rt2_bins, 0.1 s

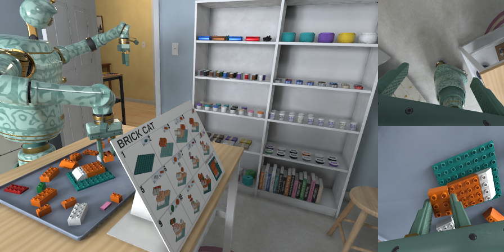R 439 -486 76, 0 0 -100, -94 -35 0, 30. L 479 352 323, -1 0 -100, 23 -97 0, 110. Base. Camera 568 -1284 462, 20 92 -34, 98 -20 2

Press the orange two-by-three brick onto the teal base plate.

0 126 115 122 128 128 137 207 128 128 128 128 128 128 0 128 128 128
